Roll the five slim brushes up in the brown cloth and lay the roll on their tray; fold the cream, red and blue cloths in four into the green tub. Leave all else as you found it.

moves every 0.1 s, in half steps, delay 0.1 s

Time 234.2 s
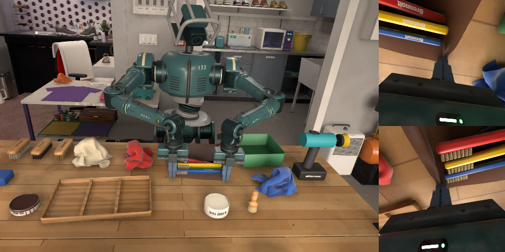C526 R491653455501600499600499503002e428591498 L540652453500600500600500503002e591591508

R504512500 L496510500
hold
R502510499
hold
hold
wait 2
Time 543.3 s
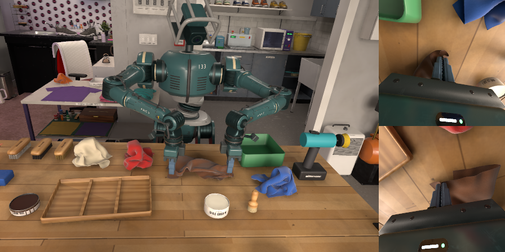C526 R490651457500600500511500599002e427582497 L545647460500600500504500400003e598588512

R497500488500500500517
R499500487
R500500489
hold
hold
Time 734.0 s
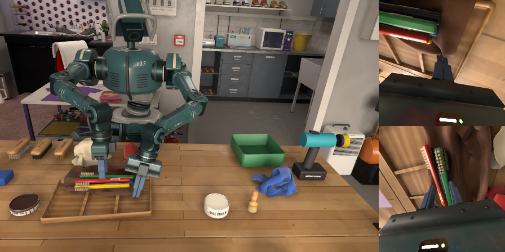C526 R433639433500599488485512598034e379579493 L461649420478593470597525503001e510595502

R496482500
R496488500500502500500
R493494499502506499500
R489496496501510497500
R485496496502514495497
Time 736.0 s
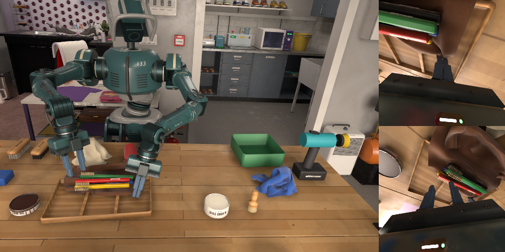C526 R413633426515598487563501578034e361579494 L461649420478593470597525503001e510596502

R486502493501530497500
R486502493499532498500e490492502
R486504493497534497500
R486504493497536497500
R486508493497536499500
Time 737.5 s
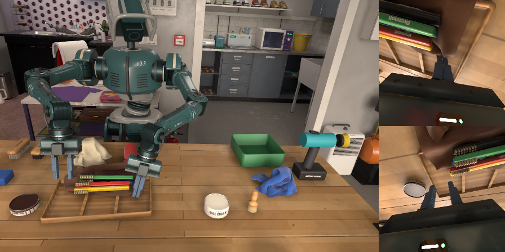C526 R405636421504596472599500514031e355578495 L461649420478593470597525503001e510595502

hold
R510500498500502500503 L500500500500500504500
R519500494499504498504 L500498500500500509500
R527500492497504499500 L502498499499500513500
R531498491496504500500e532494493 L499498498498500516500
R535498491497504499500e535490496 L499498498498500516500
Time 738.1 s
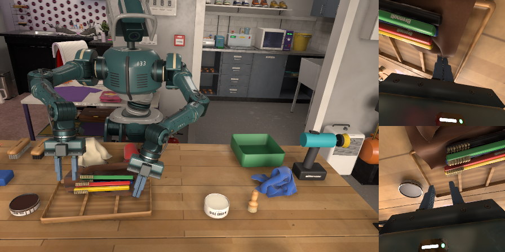C526 R409636420504596471599500511035e359579494 L462649420471591470595532503001e512597503

R535498491498504501503e540496496 L502498499499500518500
R535500491498504501500 L502498499500500520500
R535500496 L501498497499500518500
R536502497 L501500497500500515500
R539502498 L500498500499500513500
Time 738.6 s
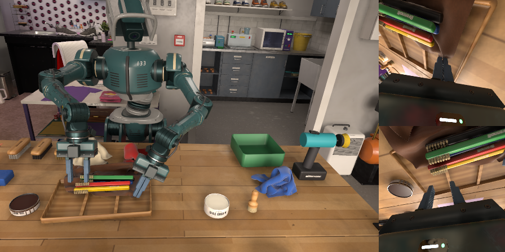C526 R419635418503595470600500508038e369578493 L462648419456584469588547503001e515600506

R544504500 L500498500499500512500
R546506500
R541508499
R537510499498500501503 L500500500501500502500
R529512501
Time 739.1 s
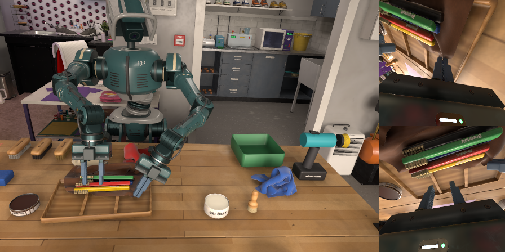C526 R430637418503595470600500508038e381580494 L462648419451581469585553503001e516602507

R521514502
R511520500
R504524500
R503526503
R503524503
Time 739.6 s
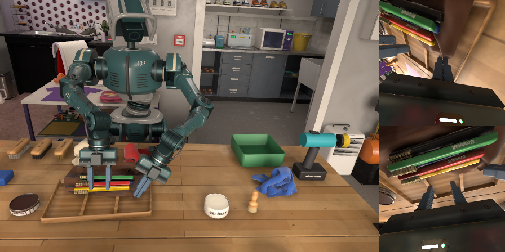C526 R434642418502595469600500509041e387583495 L462648419450581469585553503001e516602507

R501514502
R500504500
hold
hold
R501508502
R501514502
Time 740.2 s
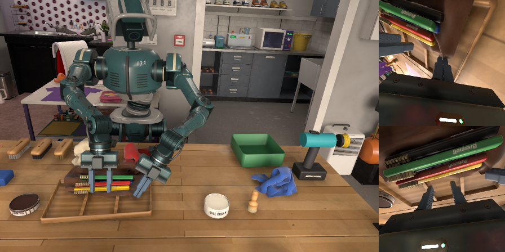C526 R435645418502595469600500509041e388585495 L462648419450581469585553503001e516602507

R501518502
R502516504
R502512505
R501508506
R499508507
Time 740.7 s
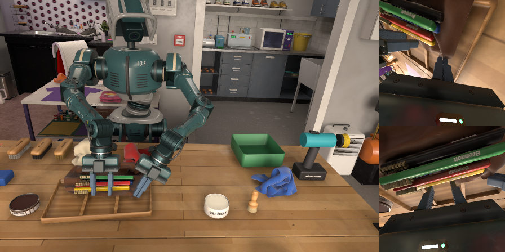C526 R435649419502595469600500508041e387587495 L462648419450581469585553503001e516602507

R501506506
R500504504
R501502502500500500497
hold
R500500500
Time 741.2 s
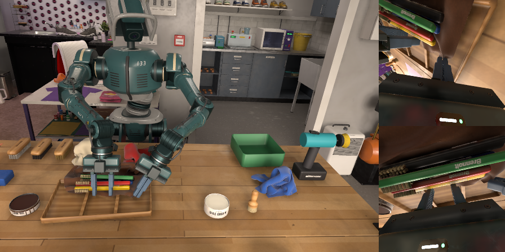C526 R435650421502595469600500509038e385587494 L462648419450581469585553503001e516602507

hold
hold
hold
R500502500500500500503
R500504500500500500503
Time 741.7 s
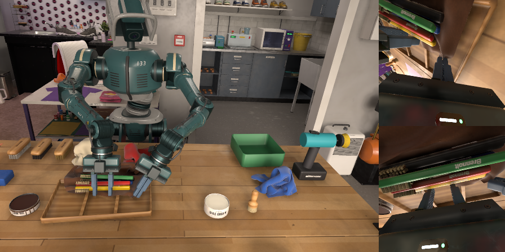C526 R435650421503595469600500509038e385587494 L462648419450581469585553503001e516602507

R500506500
R500506500500500500497
R500506500
hold
R500504500
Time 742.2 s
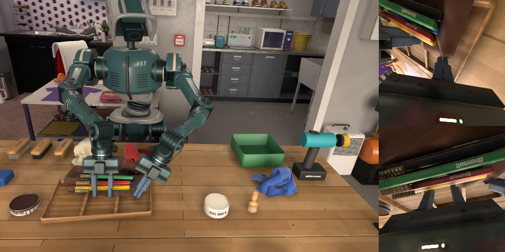C526 R435651421502595469600500509038e386588495 L462648419450581469585553503001e516602507

hold
hold
R500504500502500499503
R500504500502500499497
R500504500500500500500
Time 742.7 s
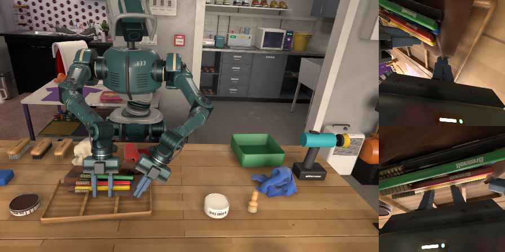C526 R435651421503595469600500509039e386588495 L462648419450581469585553503001e516602507

hold
R498506501
R498506501500500500497
hold
R498504501
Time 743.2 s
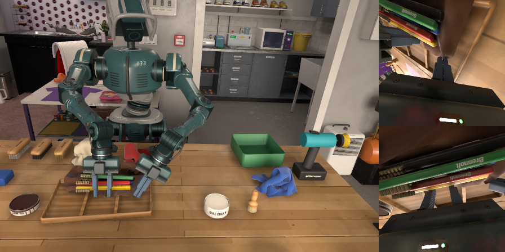C526 R435651421503595469600500509032e385588495 L462648419450581469585553503001e516602507

hold
R498506501
hold
hold
hold
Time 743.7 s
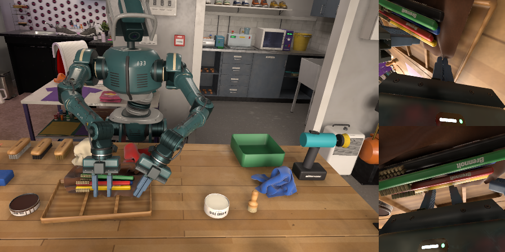C526 R435651421503595469600500509032e385588494 L462648419450581469585553503001e516602507

hold
hold
hold
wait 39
R500504500500500500496
R498506501
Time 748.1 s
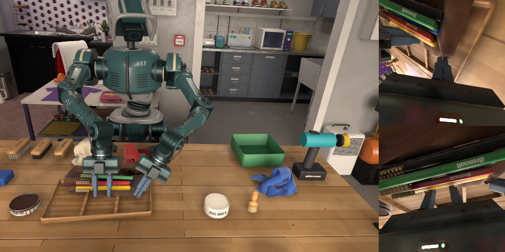C526 R435651421503595469600500509032e385588494 L462648419450581469585553503001e516602507

hold
hold
hold
hold
hold
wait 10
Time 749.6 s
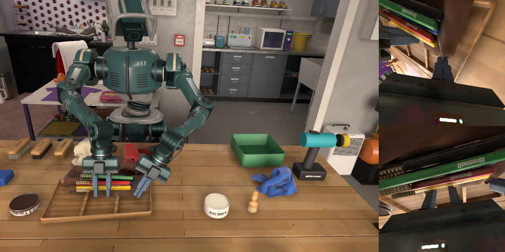C526 R435651421503595469600499509028e384588494 L462648419450581469585553503001e516602507

hold
hold
hold
hold
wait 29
R500506500503500501496
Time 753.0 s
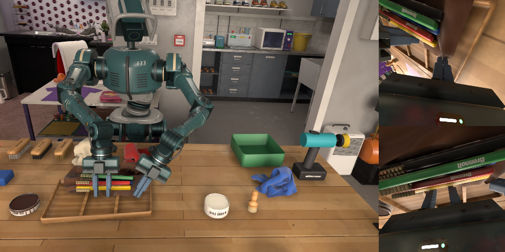C526 R435651421503595469600499509028e384588494 L462648419450581469585553503001e516602507

R497506499
R498506501500500500497
hold
hold
hold
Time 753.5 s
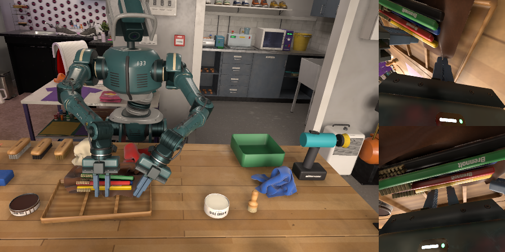C526 R434651421503595469600499509022e384588494 L462648419450581469585553503001e516602507

R498504501501500502497
R498506501501500502508
hold
hold
R497506499502500499496
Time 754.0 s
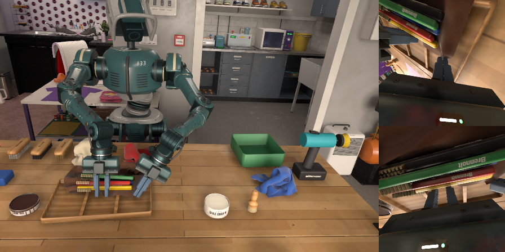C526 R434651421503595469600500509020e385588494 L462648419450581469585553503001e516602507

hold
hold
hold
R498506501500502500496
hold
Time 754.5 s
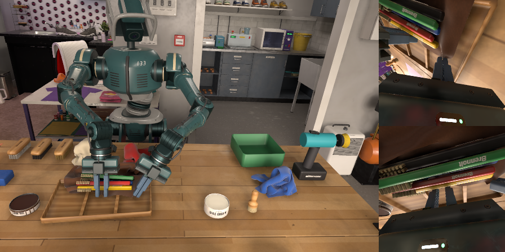C526 R434651421503595469600499509013e385588494 L462648419450581469585553503001e516602507

R497506499501500502500
hold
hold
hold
hold
hold
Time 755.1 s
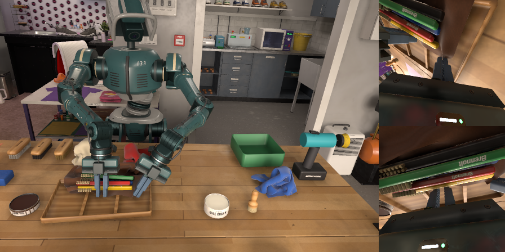C526 R434651421503595469600500508012e385588494 L462648419450581469585553503001e516602507

hold
hold
hold
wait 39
R498506501500500500497
R496506502500500500497
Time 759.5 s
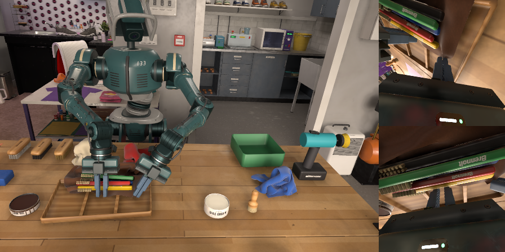C526 R434651421503595469600500508012e385588494 L462648419450581469585553503001e516602507

hold
R496506500501500502497
hold
R496504500501500502506
R496506500
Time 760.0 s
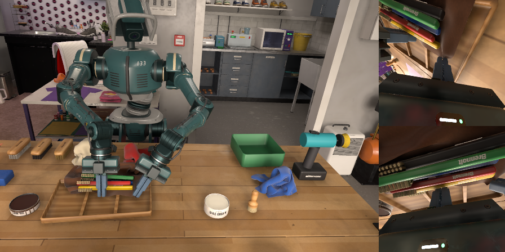C526 R434651421503595469600499509003e384588494 L461648419450581469585553503001e516602507

hold
R497506499500502500497
R496506500
R496506500501500502500
R493506499501500502505
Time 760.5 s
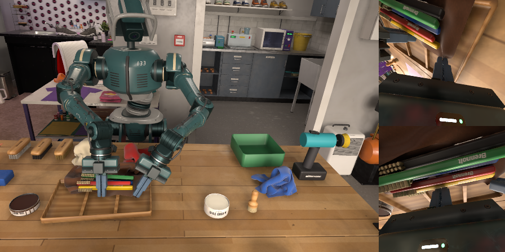C526 R434651421504595469600499508002e384588494 L462648419450581469585553503001e516602507

R493506499501500502495
hold
hold
hold
hold
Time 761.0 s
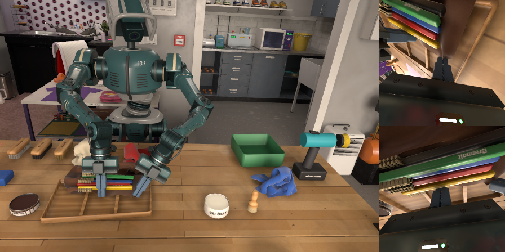C526 R434651421504595469600499509002e384588494 L461648419450581469584553503001e516602507

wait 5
R494500496 L501500497499500498500
R492492492499502503500 L500498496497498497500
R493484488495502502500 L498496495
R494482485 L498492495496498500500
R493482484495500502500 L497490493496496500500
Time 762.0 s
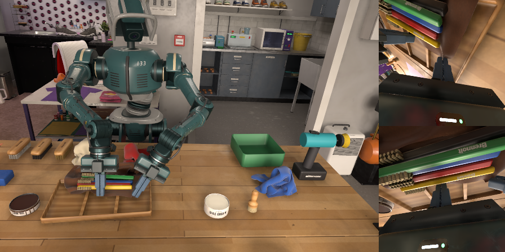C526 R434649419503594467600500508002e384587494 L461647419451581467585553503001e516602506

R493482484492500501500 L496490491495496498500
R492484482491500500500 L495488489493496499500
R491484480491500500500 L495486489493496499500
R493484479491500500500 L497486488494496501500e504488498
R493486479492502501500 L497486488494496501500
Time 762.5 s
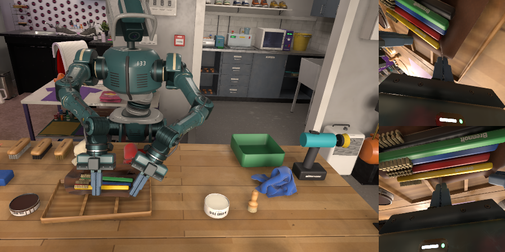C526 R432645414503592461600500509002e383586494 L459644416453579460585552503001e516601506

R493486479492502501500 L497486488493496499500
R496486480491500500500 L499486487493496499500
R496486480491500500500 L498486486494496501500
R496486480491500500500 L498486486496496500500
R496488482491500500500 L500488489496496500500
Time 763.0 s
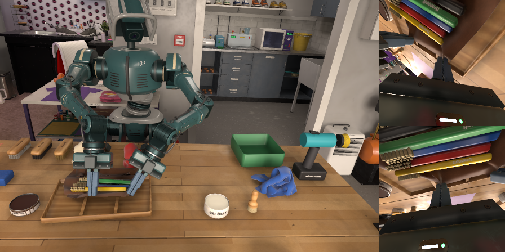C526 R431641409503589454600500508002e384585494 L458640412454576454585553503001e516599506

R496490486494500501500 L499492492496498500500
R497494493
L501500497
hold
hold
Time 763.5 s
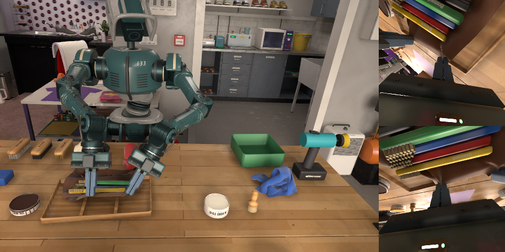C526 R431639407504587451600500508002e384584494 L458638410455575451585553503001e515598505

hold
hold
hold
hold
hold
R497496499 L501496502
